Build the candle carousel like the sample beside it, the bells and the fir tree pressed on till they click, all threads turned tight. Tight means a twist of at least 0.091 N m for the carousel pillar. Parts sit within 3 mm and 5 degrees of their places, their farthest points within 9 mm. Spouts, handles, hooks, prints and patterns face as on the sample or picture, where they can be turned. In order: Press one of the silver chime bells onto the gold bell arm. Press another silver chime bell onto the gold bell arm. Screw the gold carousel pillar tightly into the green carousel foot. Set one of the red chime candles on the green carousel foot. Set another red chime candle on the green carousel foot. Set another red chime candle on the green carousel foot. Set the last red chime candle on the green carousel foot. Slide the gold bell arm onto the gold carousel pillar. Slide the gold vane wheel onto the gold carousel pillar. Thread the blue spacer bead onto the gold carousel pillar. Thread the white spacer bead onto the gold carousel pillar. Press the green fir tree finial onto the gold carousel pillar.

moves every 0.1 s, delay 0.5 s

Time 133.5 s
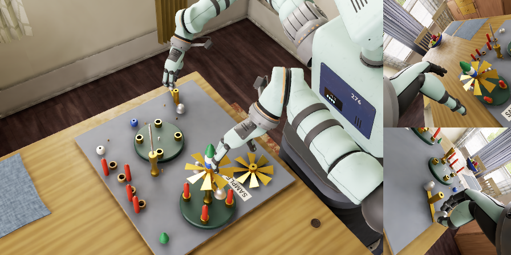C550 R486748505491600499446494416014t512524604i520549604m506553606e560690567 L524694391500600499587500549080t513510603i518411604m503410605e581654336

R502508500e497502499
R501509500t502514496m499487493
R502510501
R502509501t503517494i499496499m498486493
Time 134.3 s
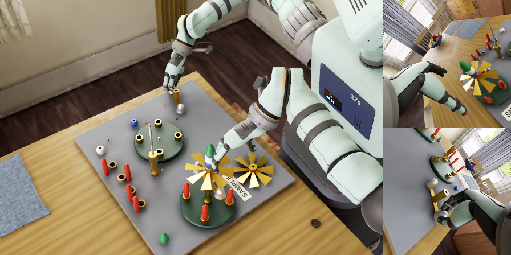C550 R486752505488599497446491416014t512525604i520550604m506553606e561693567 L524694391500600499587500548080t513510603i518411604m503410605e581654336

R501510502
R501512502
hold
R500512502
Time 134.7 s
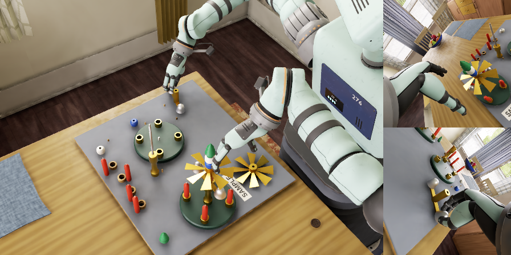C550 R487753505487599497446491416014t511525603i519549604m505554605e560693567 L525694390500600500587500549080t513510603i518411604m503410605e581654336

R500509502
R500505502
R500500501
R500495501
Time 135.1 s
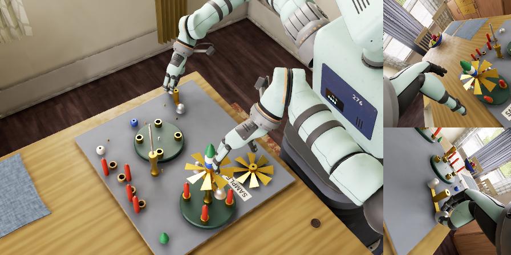C550 R487753505487599497446490416013t511526603i519549604m504554605e561694567 L525694390500600500587500549080t513510603i518411604m503410605e581654336

R501494501
hold
hold
hold
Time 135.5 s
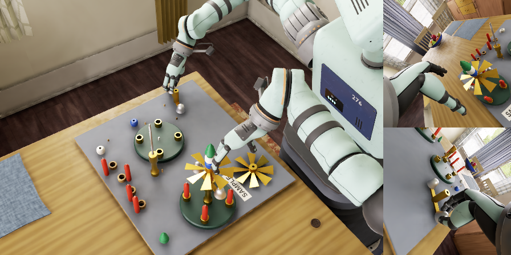C550 R487753505488599497446491416012t511526603i519549604m504553605e560693567 L524694390500600500587500549080t513510603i518411604m503410605e581654336

hold
hold
R501500500t503518494i499494498m500490495
R501502500t502506498i500503500m501499498
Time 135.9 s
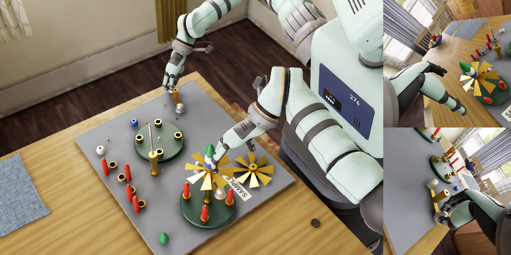C550 R486752505488599497446491416012t512526603i519549604m504553606e561693567 L524694391500600499587500549080t513510603i518411604m503410605e581654336

Rt501492501i501513501m501509499
Rt501487501i501516501m501512500
Rt500485501i501514500m501512500
R501496500t500491500i500507500m500506500
R501488500t500497500i500502500m500502500
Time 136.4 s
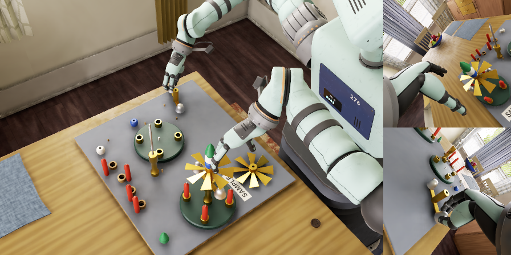C550 R486752505488599497446491416012t512526603i519549604m504553606e561693567 L524694391500600499587500549080t513510603i518411604m503410605e581654336

R500480497500499499500
R494475484498495495500
R487475470497491491500
R482483459497489489500
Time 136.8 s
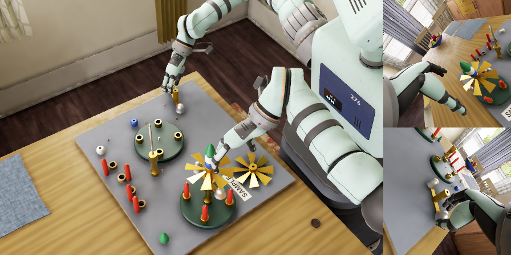C550 R486753505488599497446491416035t513516604i520563605m505564605e561693567 L524694391500600499587500549080t513510603i518411604m503410605e581654336

R482490453496490489500
R486490457496494491500
R491488462497497492500e466504478
R495488460497498492500
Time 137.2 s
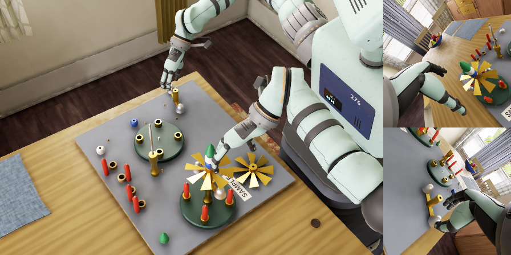C550 R485745502492600496449492415041t512512604i520566605m505566605e557689567 L524694391500600499587500549080t513510603i518411604m503410605e581654336

R497487453497500491500
R498484449497502491500
R497483447496502491500
R496482447496500492500
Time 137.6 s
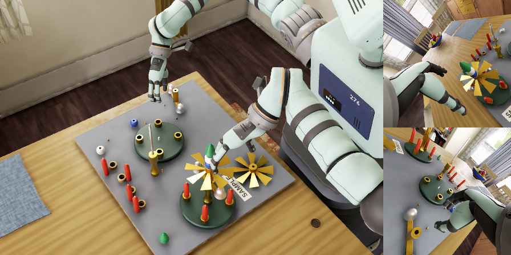C550 R478740483509599491460495409041t512513604i520566605m505566605e535679556 L524694390500600499587500549080t513510603i518411604m503410605e581654336

R494481448497499493500
R492482450497499493500
R492485451497498492500
R493492457497497492500
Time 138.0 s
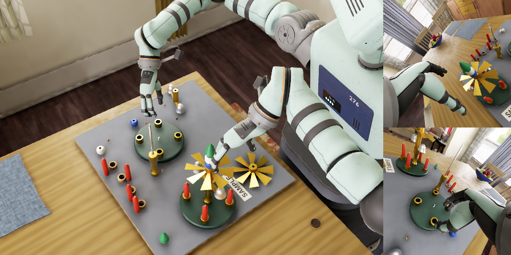C550 R476735464523596487459497409041t512513604i520566605m505566605e522689546 L524694391500600499587500549080t513510603i518411604m503410605e581654336

R495502471498497494500
R498508485498498496500
R500505495498499498500
R501500500
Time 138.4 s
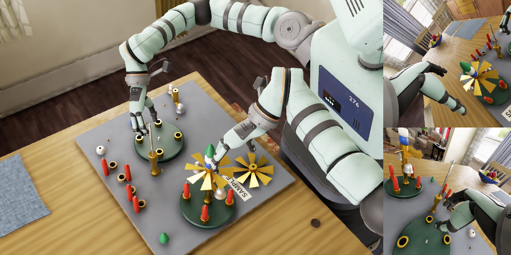C550 R473728441536592483460499408041t512513604i520566605m505566605e509697528 L524694390500600499587500549080t513510603i518411604m503410605e581654336

hold
hold
R505505498t500505500i500496500m500496500
R509513496i500495500m500495500
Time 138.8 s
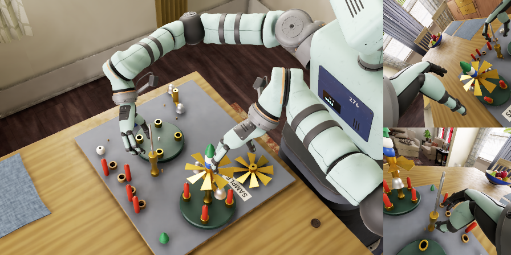C550 R470729427546587483464500407041t512513604i520566605m505566605e503701513 L524694390500600499587500549080t513510603i518411604m503410605e581654336

R511516496t500505500i500495500m500495500
R511516496t500504500i500495500m500495500
R508512497t500504500i500495500m500495500
R505506498t500504500i500495500m500495500
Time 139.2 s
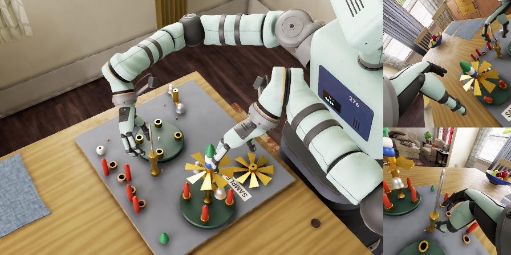C550 R470729427547587482464500407041t512513604i520566605m505566605e503701513 L524694391500600499587500549080t513510603i518411604m503410605e581654336

R504502499t500504500i500495500m500495500
Rt500504500i500495500m500495500
Rt500504500i500495500m500495500
Rt500503499i499499499m500499499
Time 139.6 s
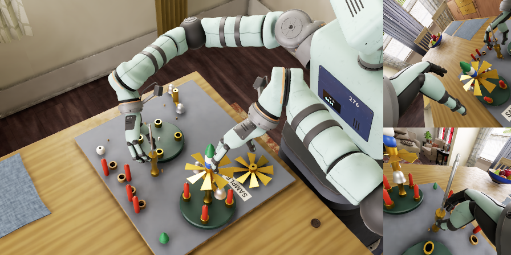C550 R474736425546587482465500407030t513518604i520560605m505560605e504705514 L524694391500600499587500549080t513510603i518411604m503410605e581654336

Rt501508498i499497499m500497498
Rt501514496i499495498m500495497
Ri499494498
Rt501513497i499493498m500494498
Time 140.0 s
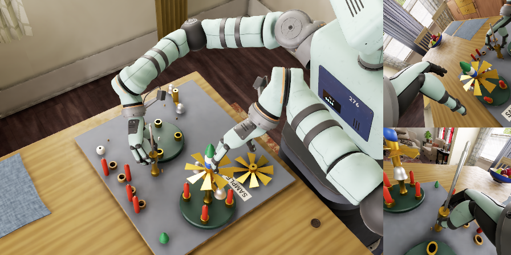C550 R475739425546587482464500407020t513521604i520554606m505555606e505707514 L524694391500600499587500549080t513510603i518411604m503410605e581654336

hold
hold
hold
hold
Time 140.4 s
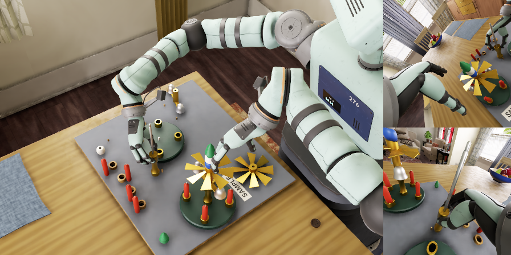C550 R475739425546587482464500407019t513523604i520554605m505554605e505707514 L524694391500600499587500549080t513510603i518411604m503410605e581654336

R501490500
R501481501
R502472509500496500500
R502468519500492500500
R503476532500488500500
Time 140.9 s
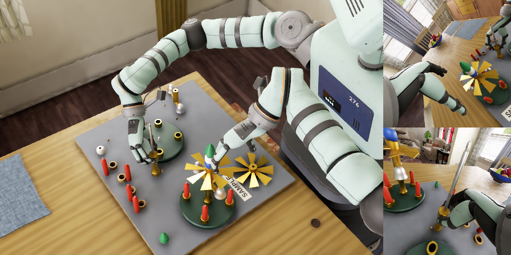C550 R475739425546587482464500407018t513523604i520553605m506554605e505707514 L524694391500600499587500549080t513510603i518411604m503410605e581654336

R503486543501485500500
R503493547501484500500
R504498543500485499500
R504505528500489499500
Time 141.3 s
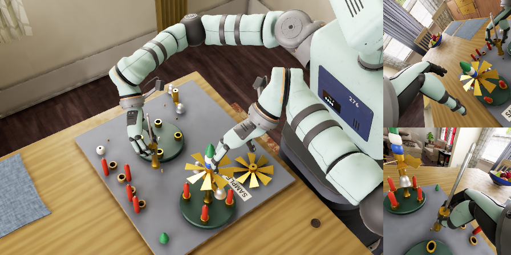C550 R475730428547587484468500405018t513523604i520553605m506554605e504703515 L524694390500600499587500549080t513510603i518411604m503410605e581654336

R503511512500493500500
R502508504501496500500
R501502501
hold
